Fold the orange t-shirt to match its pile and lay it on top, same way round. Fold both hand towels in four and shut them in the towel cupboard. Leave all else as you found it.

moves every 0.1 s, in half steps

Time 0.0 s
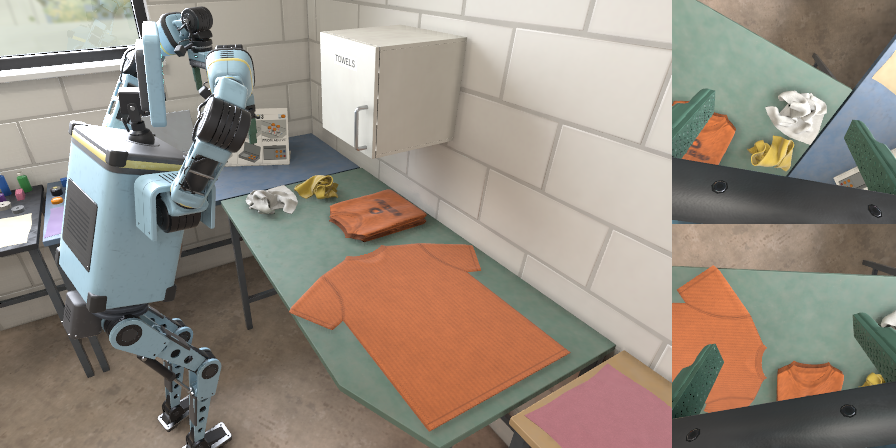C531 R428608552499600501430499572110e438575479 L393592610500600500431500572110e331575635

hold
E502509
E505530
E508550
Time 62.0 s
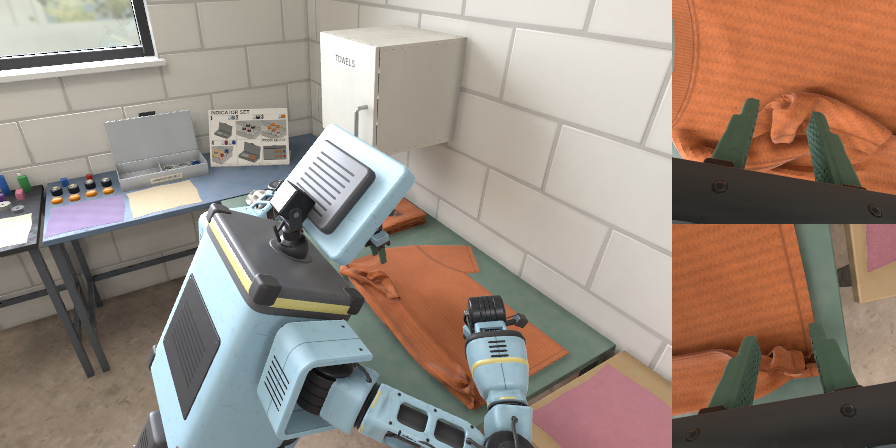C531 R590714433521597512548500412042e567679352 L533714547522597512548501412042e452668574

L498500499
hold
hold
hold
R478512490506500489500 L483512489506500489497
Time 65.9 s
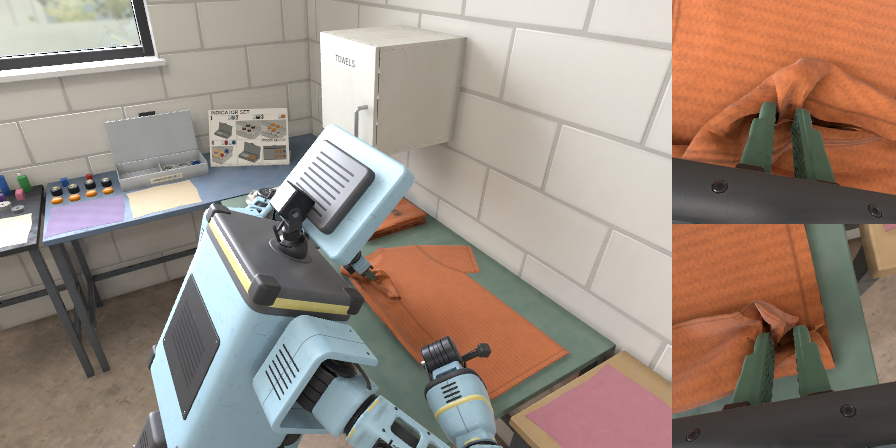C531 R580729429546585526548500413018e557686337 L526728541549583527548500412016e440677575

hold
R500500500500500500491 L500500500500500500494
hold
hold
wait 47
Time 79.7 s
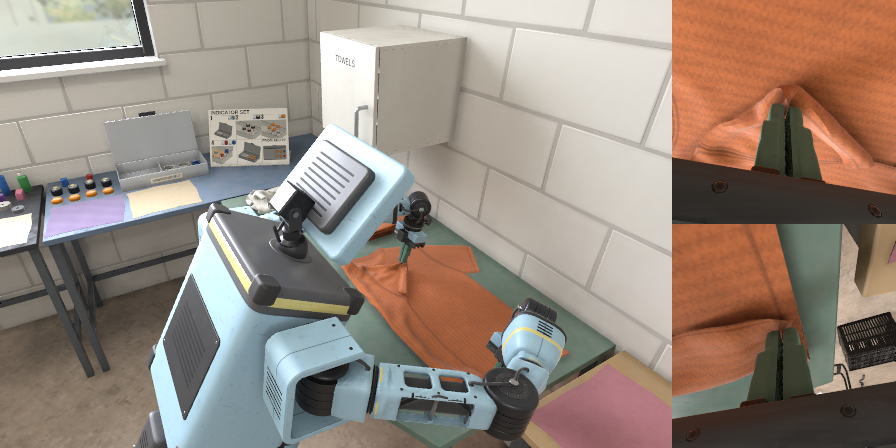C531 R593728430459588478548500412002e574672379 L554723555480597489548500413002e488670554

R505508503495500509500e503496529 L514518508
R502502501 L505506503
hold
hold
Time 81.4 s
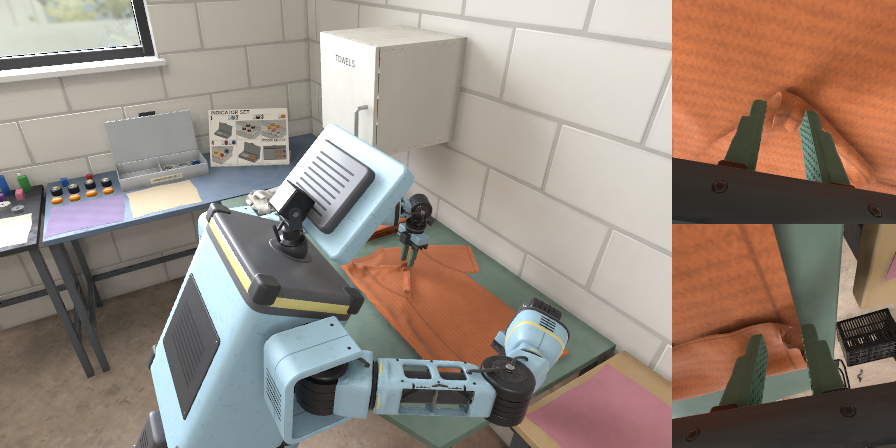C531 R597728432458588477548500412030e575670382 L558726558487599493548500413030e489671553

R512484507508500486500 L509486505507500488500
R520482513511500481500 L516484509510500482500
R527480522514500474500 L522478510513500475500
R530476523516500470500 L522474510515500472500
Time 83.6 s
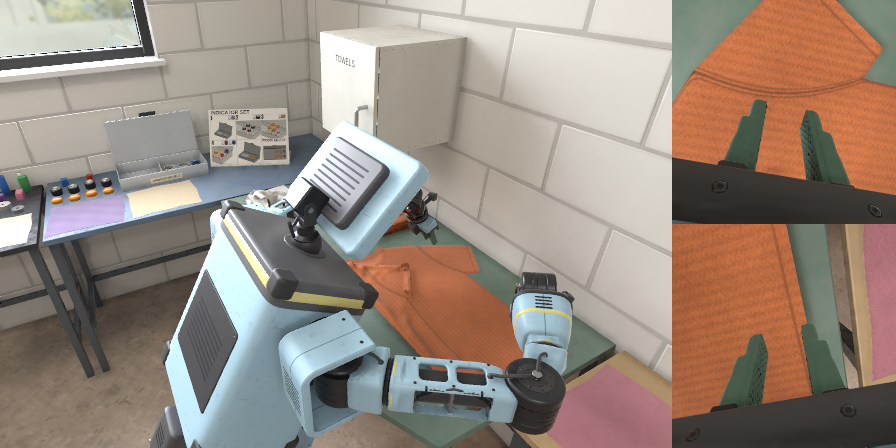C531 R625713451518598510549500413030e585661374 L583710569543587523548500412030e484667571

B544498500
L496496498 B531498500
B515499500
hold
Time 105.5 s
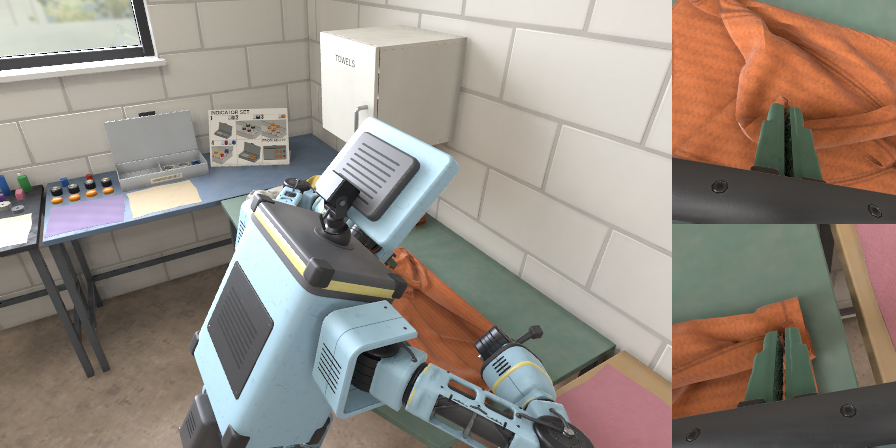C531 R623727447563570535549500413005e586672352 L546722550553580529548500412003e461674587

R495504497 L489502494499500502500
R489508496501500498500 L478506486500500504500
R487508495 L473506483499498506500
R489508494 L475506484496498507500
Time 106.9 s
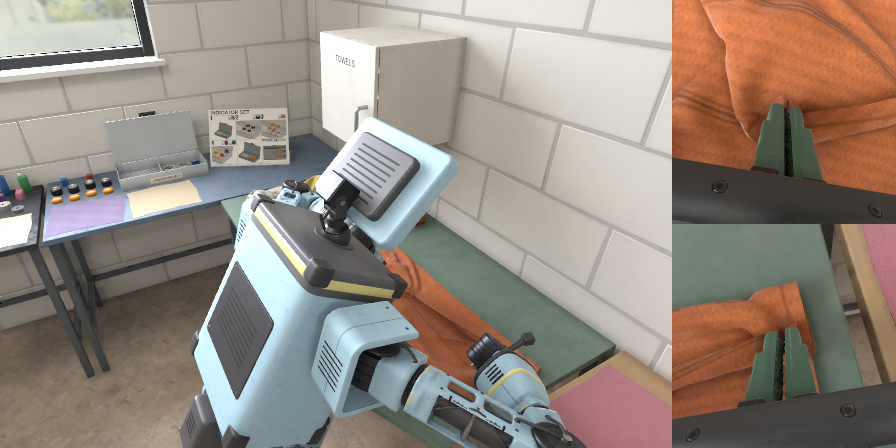C531 R619730445563569535549500413005e585674350 L535727543544587524548500413003e460676587

R509490505 L516478509501500498500
R518482510 L532458517502500496500e512474502
R521478512 L540448522502500496500
R521476512 L540448522502500496500
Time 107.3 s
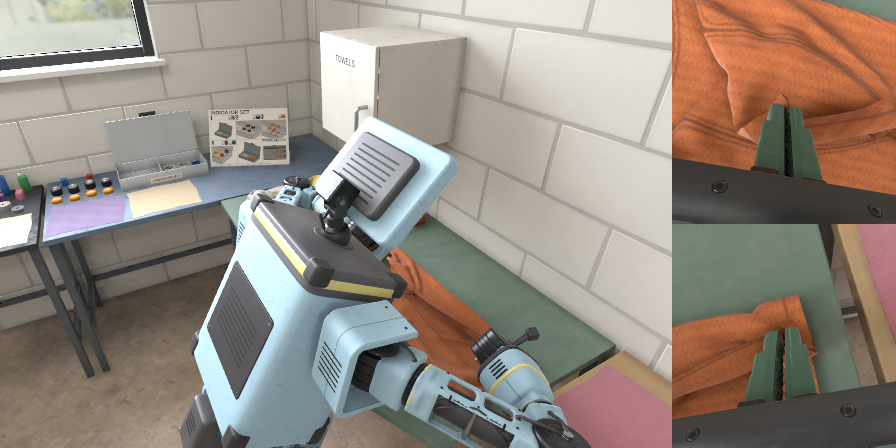C531 R622727446563569535549500413005e586672351 L541719546545586525548500413003e462671588

R520476513499502502500 L540448522503500495500
R518476512 L540448522503500495500
R521478512500500500500 L540448522503500495500
R521478512 L540448522503500495500
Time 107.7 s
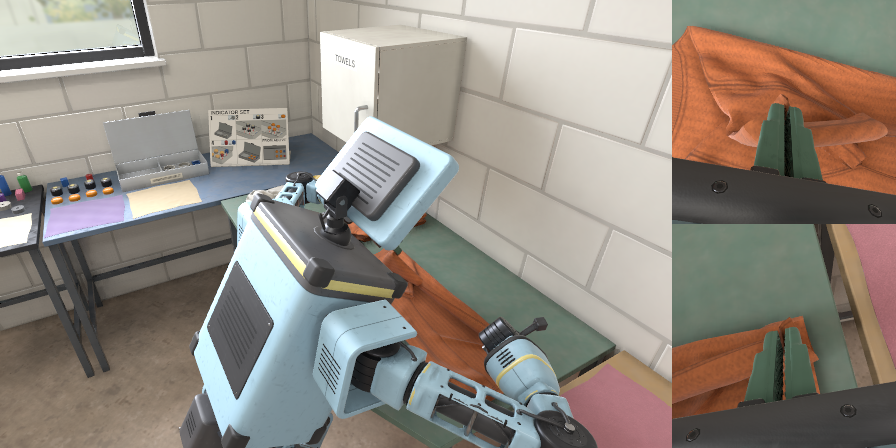C531 R626722449563570534548500412005e588671354 L550707551548583527548500412003e466667588

R519478511501500498500 L540450522503500495500
R518480512 L542452523503500495500e520476497
R518482512501500498500 L542452523504500493500
R521482512502500496500 L542452523506500494500
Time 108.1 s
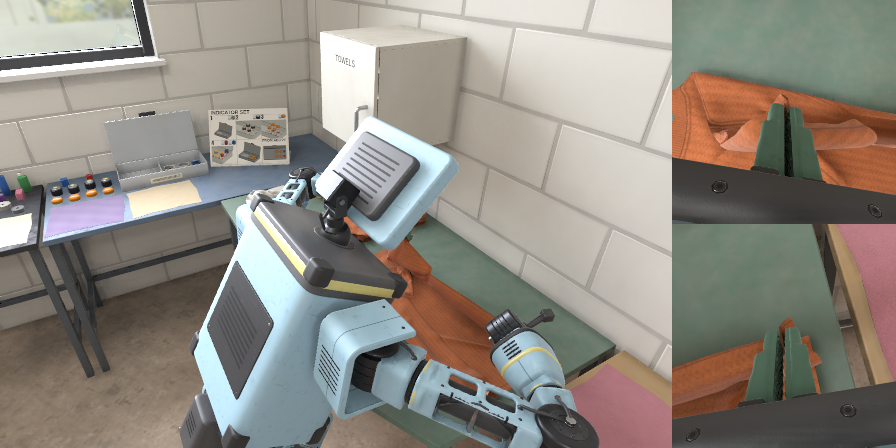C531 R631717452563569535548500412004e589669356 L559697556552581528548500412003e470663587

R521480512502500496500 L542452523503500495500
R519480511502500496500 L542452523503500495500
R518482512502500496500e507488513 L542452523504500493500
R519486511502500496500 L542458523504500493500
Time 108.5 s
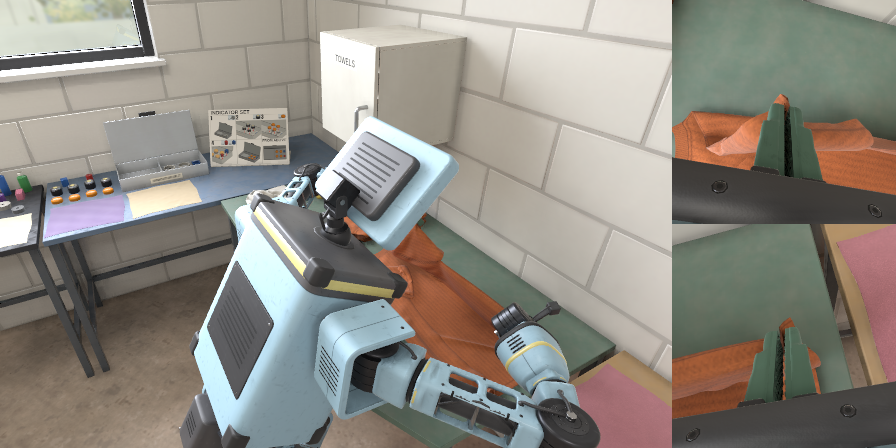C531 R635713454565567536548500412004e590668358 L568686561555578530548500412003e475659586

R519494511502500496500 L539484524503500495500
R516508509502500496500 L538512523503500495500
R516514509502500496500 L539526521503500495500
R516514509502500496500 L540528522503500495500
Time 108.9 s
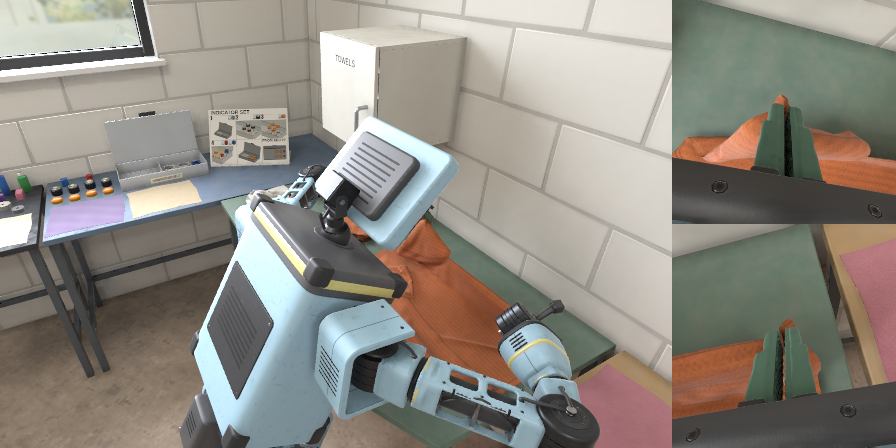C531 R639714456567565537548500412004e591668360 L577686566558575532548500412003e479661585

R516514509502500496500 L540528522e516508495
R514514508502500496500 L533526518502500496500
R502512501 L507528504503500495500
R488506493501500498500 L477532487
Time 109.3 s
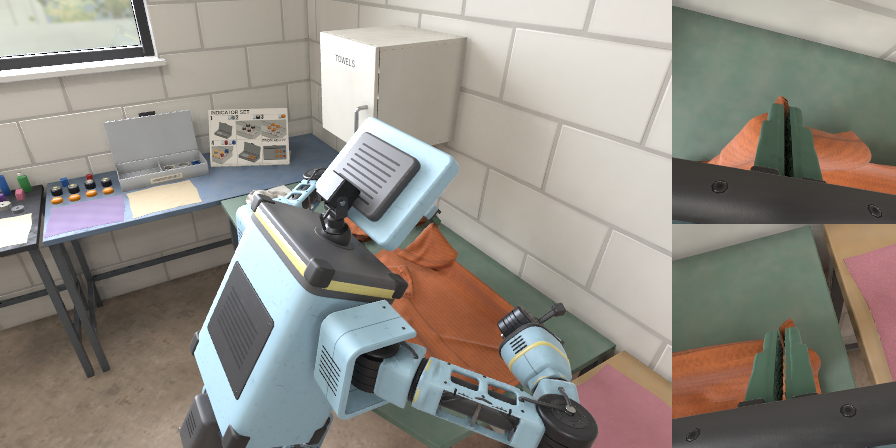C531 R641717458568563537548500412004e591671362 L583693569560573533548500412003e481663584

R482506488 L465532481502500496500
R483508489 L463532480
R485510490 L465536481501500498500
R483510489 L467536482501500498500
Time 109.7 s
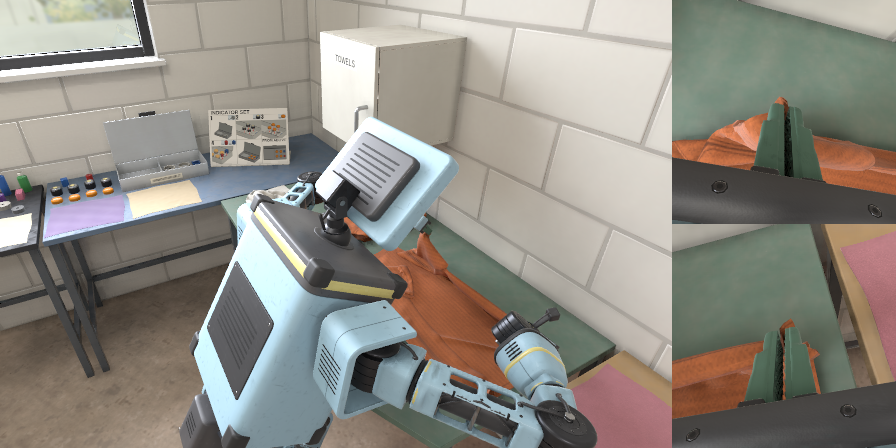C531 R638718455569562538548500412004e590672359 L575700565562571534548500412003e475667586

R482508490 L465534481501500498500
R482508490 L463534480501500498500
R483512489e496496491 L461538479e477510504
R483514489499500502500 L460540478
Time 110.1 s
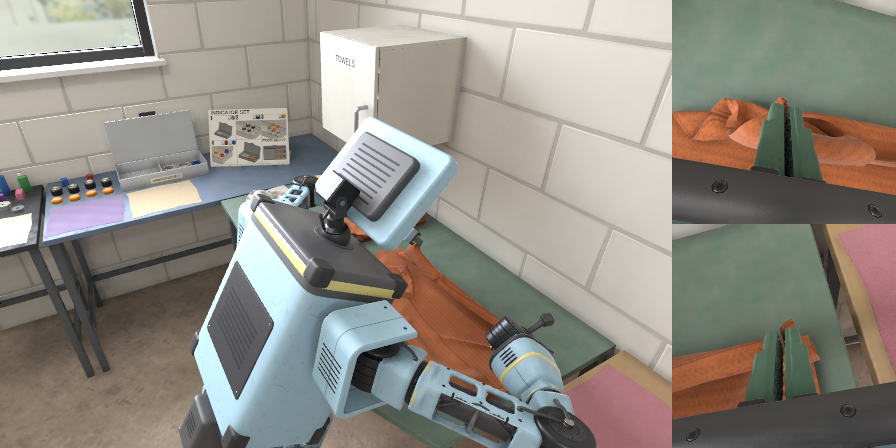C531 R634721453569562537548500412005e589672357 L567708560563570534548500412003e470671587

R484514491 L458540477
R485516490499500502500 L455542478501500503500
R485516490499500502500 L456542476
R483514489499500502500 L458540477498498504500
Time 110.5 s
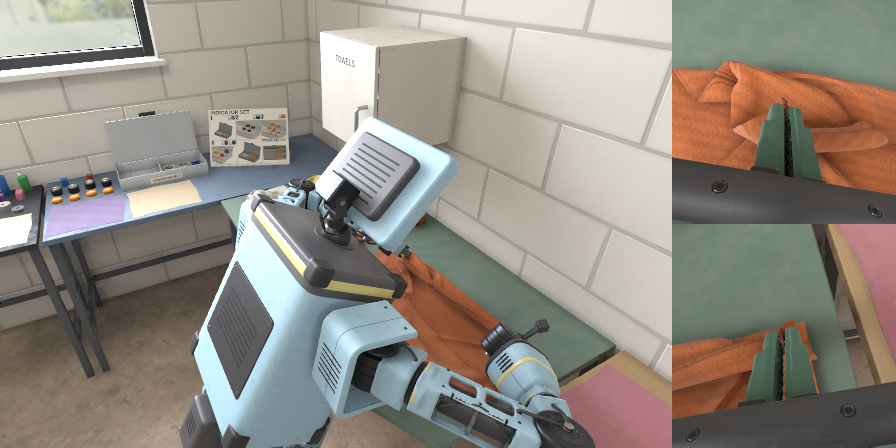C531 R630724451568563537548500412005e588673355 L558717555562571534548501412003e465675587

R485514490499500502500 L463534480497500505500
R486514492498500504500 L468528483495500509500
R483516493498500504500 L470526484494500511500e493502501
R486514492498500504500 L474522486495500509500e495498502
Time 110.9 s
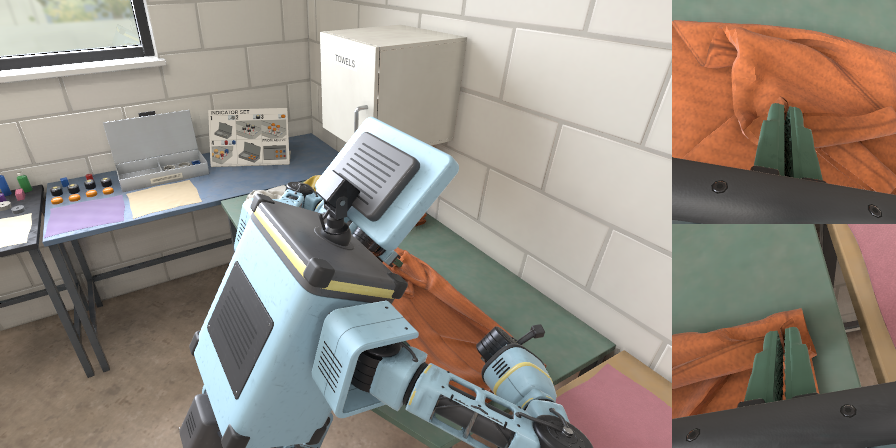C531 R627727449566565536548500412005e587674353 L550724551558575532548500412003e463677587

R492508493 L482514490
hold
R500500500
hold
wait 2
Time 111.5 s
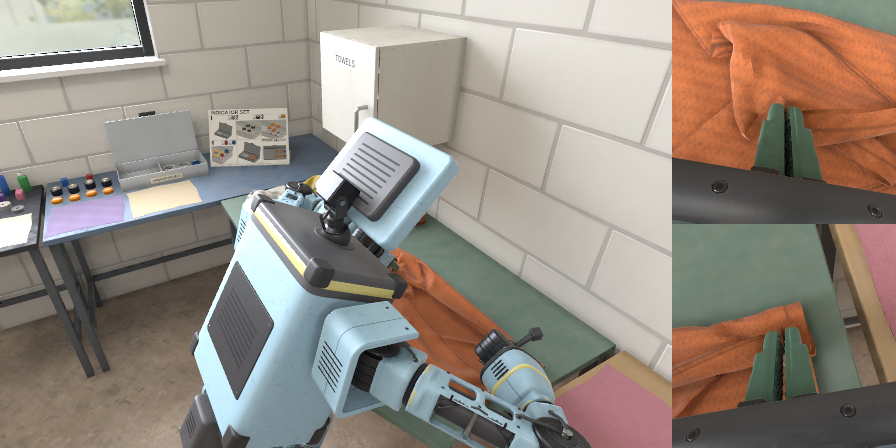C531 R626728448566566536548500412005e587674353 L548726550556576531548500412003e462677587

hold
R498498499 L498500499500500500510
R496498498500500500509 L496498498
R496496498 L495498497
R496496498500498500513 L496498498500500500507
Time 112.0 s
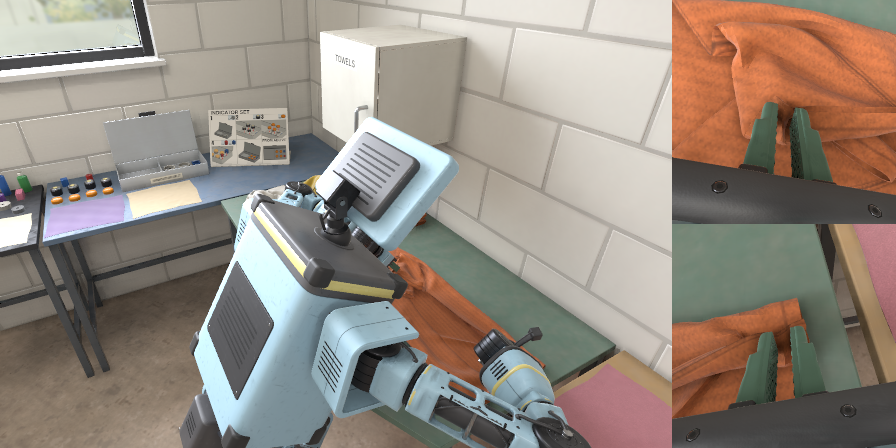C531 R625728448566566536548500412013e586674353 L548725550556576531548500412013e462677587

R496496498 L496498498
R495496497500500500506 L495496497499500502506
R495490497498500504500 L495492497498498504500
R492484498497500505506 L495486497496500507506
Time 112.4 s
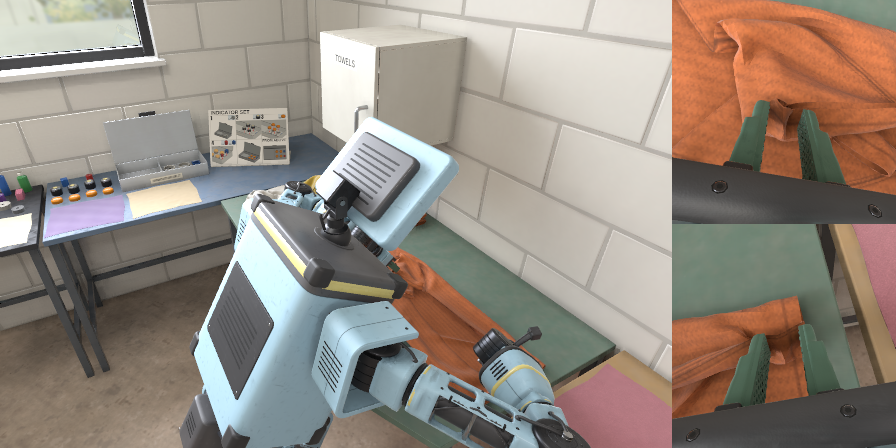C531 R624726447565567536549500413026e586673352 L546724549555577531549500413026e462676587

R492482498497500505500 L493484496495500509500
R492480498496500507500 L491480500494500511500
R490464510493500512500 L483466518492500514500
R486448526490500518504e522468535 L475452541489500519504
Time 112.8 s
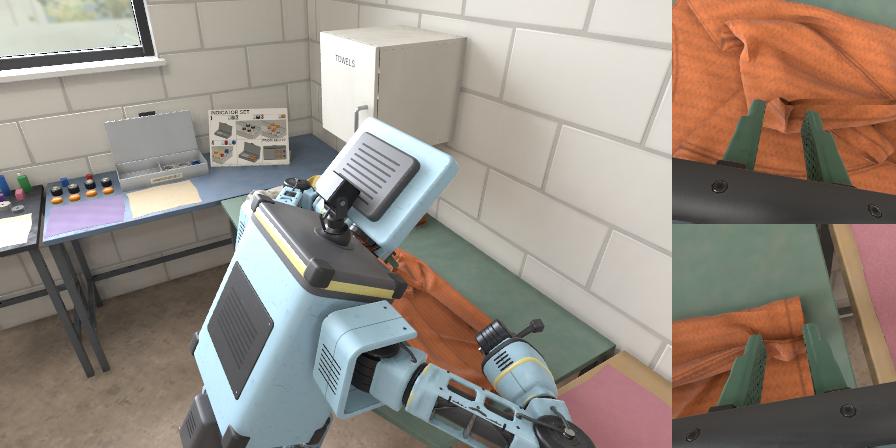C531 R622721448561572534549500413032e587670352 L544719550549583527548500412032e461672588

R483440534489500519500e527458547 L470444550488500521500
R483440534489500519500e525464550 L471444548488500521500
R484440533488500521500e523466549 L471444548488500521500
R483442532488500521504 L471444548488498521504
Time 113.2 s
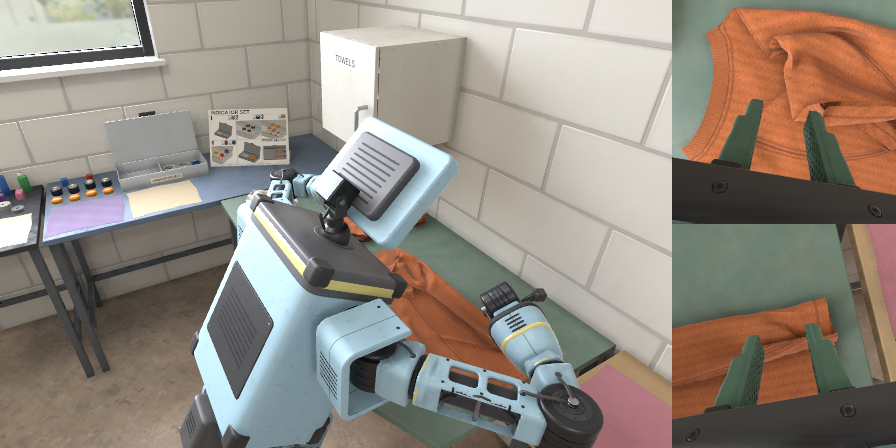C531 R618707455549583528549500413036e592662362 L538707561535592519548500412036e452664589

R482440533489502519500 L470444550487498523500
R483442532489502517500 L473448545488500521500
R489466519493500512500 L483468527493500512500
R497490505
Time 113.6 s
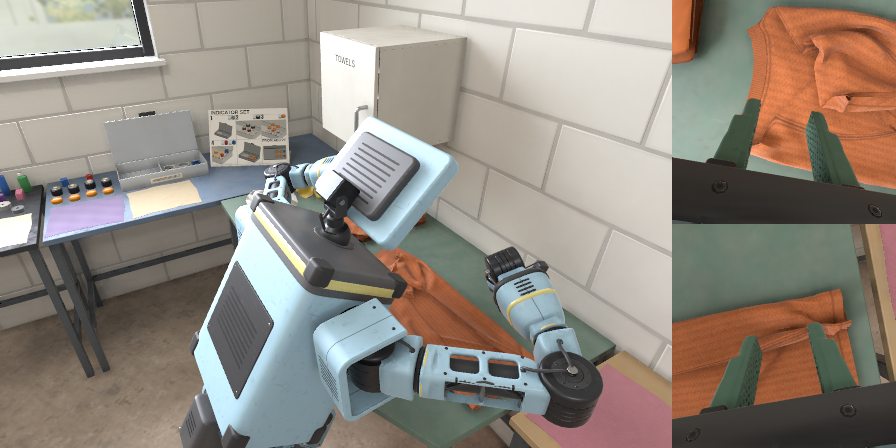C531 R614696461538590521548500412040e596656372 L532696570522597512548500412040e449660588

hold
L501500498500500500500
hold
B500500501
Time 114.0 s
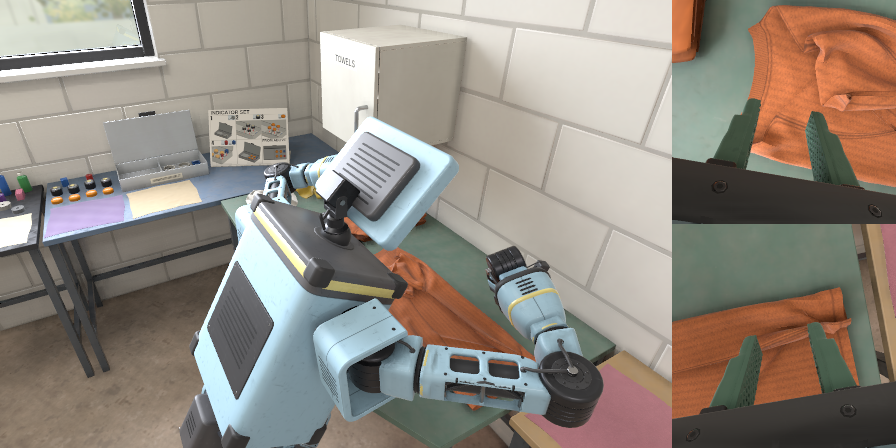C531 R615696461538590521548500412040e596656372 L532696570522597512548500412040e449660588

B500503509
B500509523
B499515540
R497498505498500499500 B499519553
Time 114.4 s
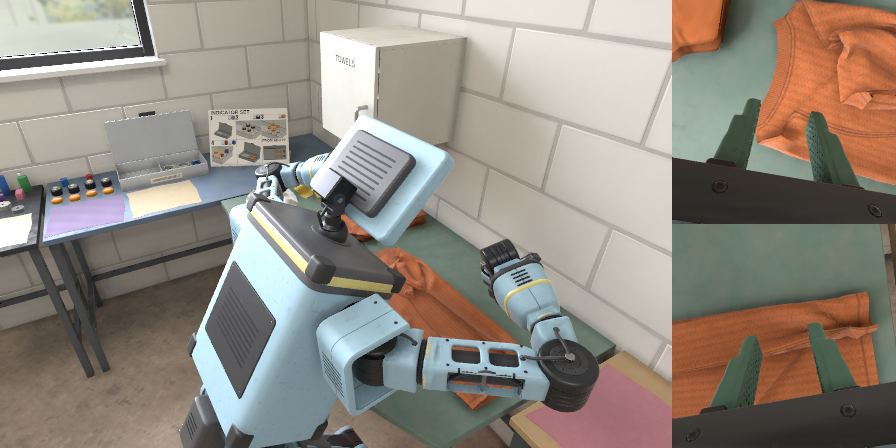C531 R612696473536590524554501416040e598656384 L522696576520597513554500416040e438660590

R498498503 B499522562
B499524566
B499524567
B500522563
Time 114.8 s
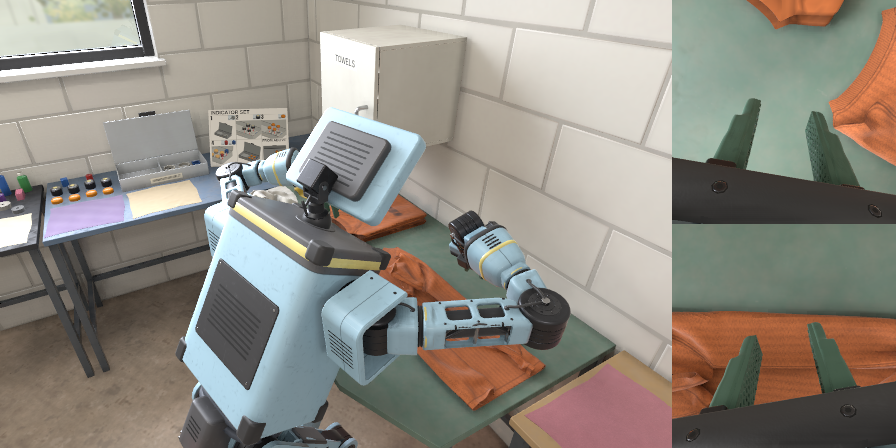C531 R597696510531590530570500428040e601656419 L488696593518597517570500428040e403660589

B500519553
B500514539
B500508524
hold
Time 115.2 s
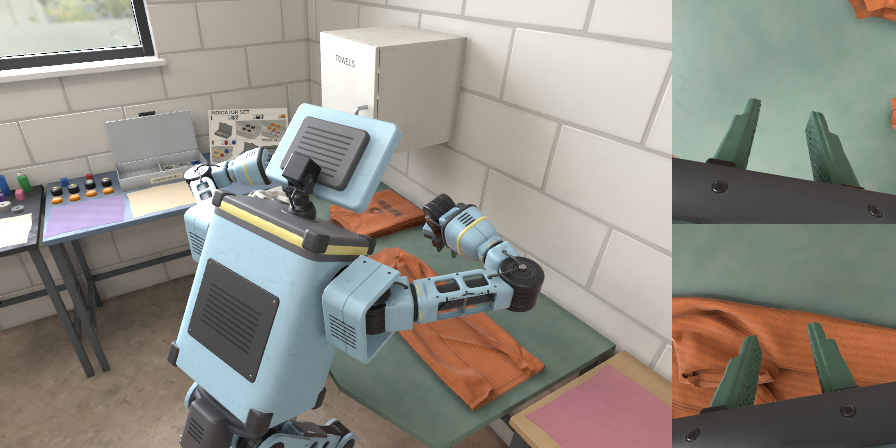C531 R583696531527590533578500438040e600656442 L465696600516597519578500438040e382660585

hold
hold
hold
hold
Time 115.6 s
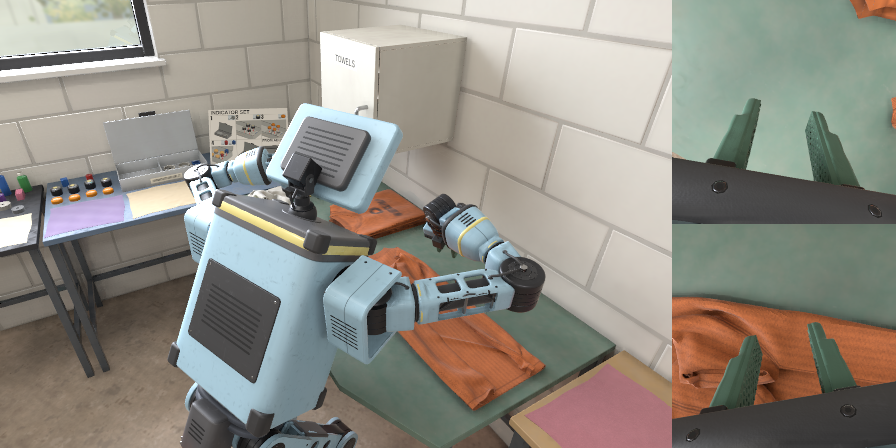C531 R584696531527590534578500438040e600656442 L466696599515597519578500438040e382660585

R479514532497506503500 L522514482502506499500
R460528563493512508500 L546526465503512497500
R452534577492514509500 L554534462503514497500
R452532577493514508500 L551532462502516496500
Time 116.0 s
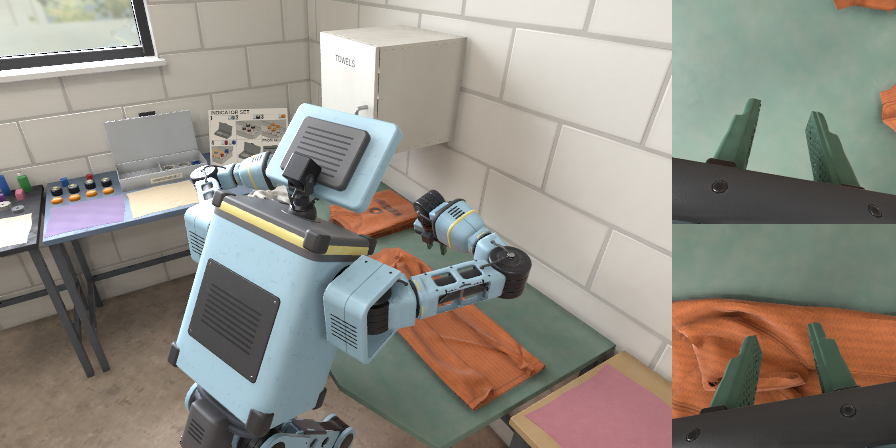C531 R577701542525593528573501432040e597657457 L473701594518596520574500432040e388662588

R452532574493514508500 L551532459502516496500
R452532574493516508500e456506592 L551530459502514496500
R452532574493514508500 L553532460503514497500
R450530576495514509497 L553532460503514497497
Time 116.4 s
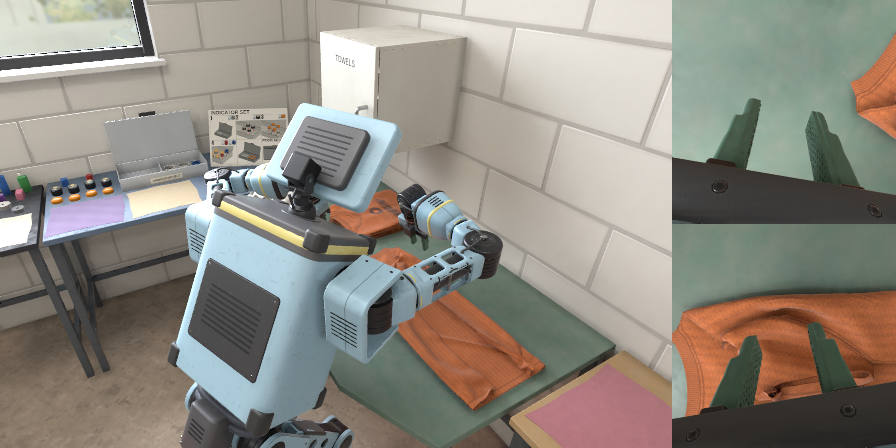C531 R567707556523595521566501425040e587659477 L483707586522596519566500425040e398665591

R452532574495514509500 L551532459500516497500e552512510
R454530573493514508500 L550530460502516496500e552508507
R452532574493514508500 L551530459502514496500
R454532573493514508500 L550530460502514496500
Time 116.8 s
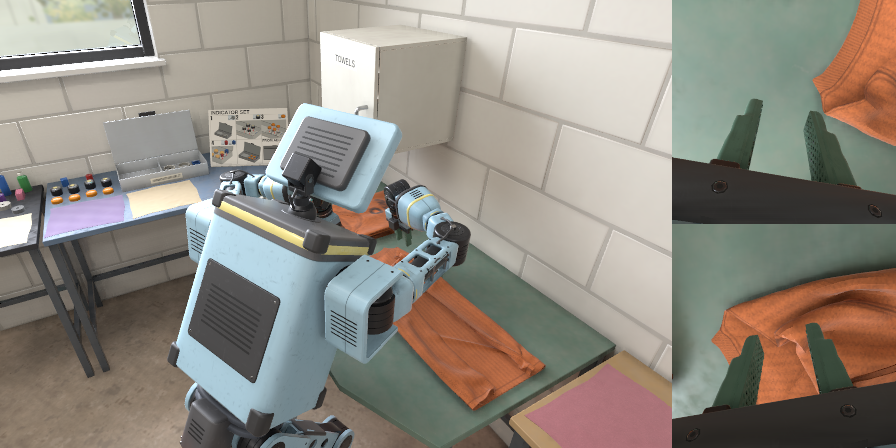C531 R555715575517598512556500417037e571663495 L496715576526595518556500417037e410669593

R459528567495512507500 L547526465502514496500
R462524558497510505500 L541524467503512497500
R469518548498508504500 L533520474502508499500
R484510525500504503500 L517510486
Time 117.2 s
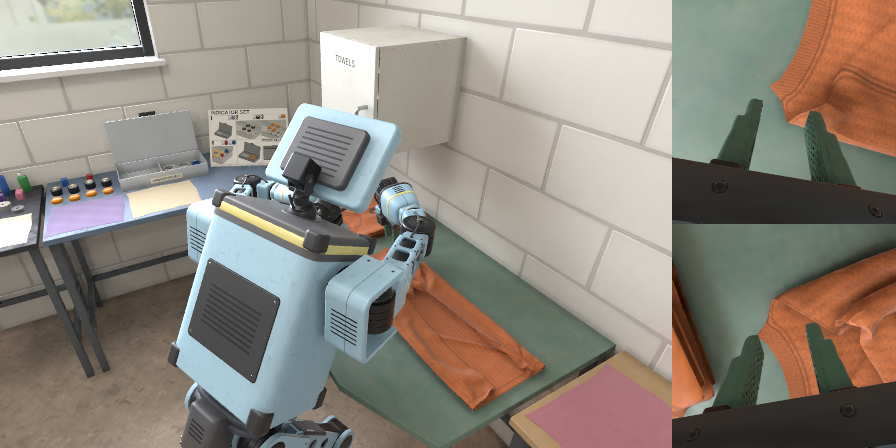C531 R547720588513599507549500413037e552666508 L505720569529594517549500413037e420673593

hold
hold
hold
hold
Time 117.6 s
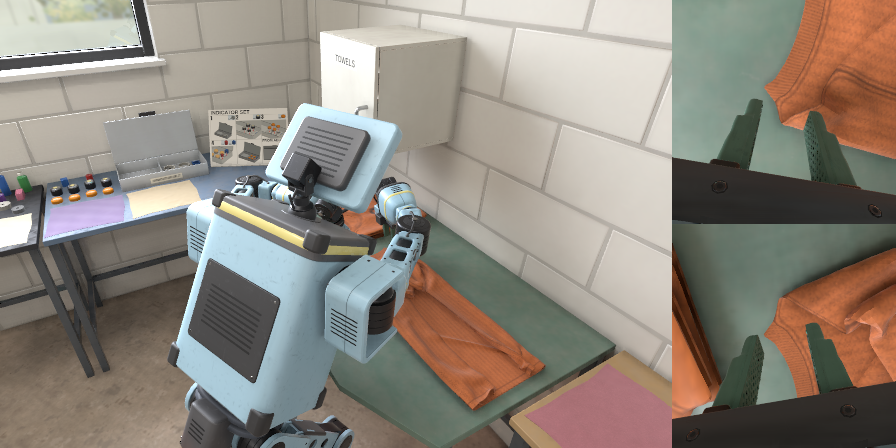C531 R546720589513599507549500413037e551666508 L506720568530594517549500413037e420673593

hold
L501502502500502500500
R503500500
hold
hold
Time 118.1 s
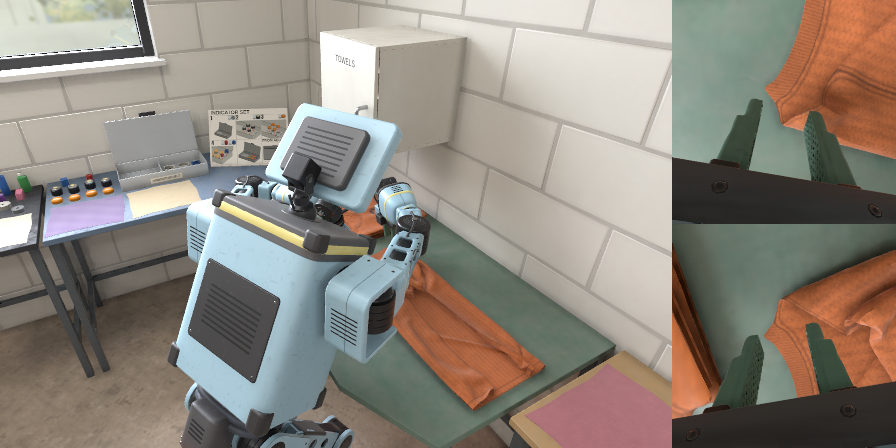C531 R547721589513599507549500413037e551666508 L506721569530594516548500412037e420673593

hold
R506510495497502500500 L503508495497500500500
R512518493496502498500 L508518488496500501500
R517524492496500498500 L512524486496502501500
R517522492496500498503 L513522484496502501500
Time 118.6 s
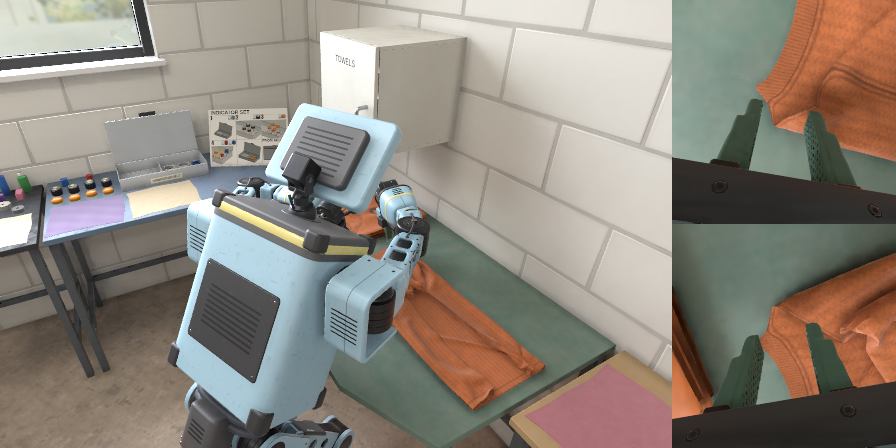C531 R549724587514599505548498412037e551667508 L508724566530595514547498412037e422675593

R515522490496502498500 L510522484494500502500
R514522492497500497500 L509522485494500502500
R511524494497500497500 L505524491
R503526497 L503528497
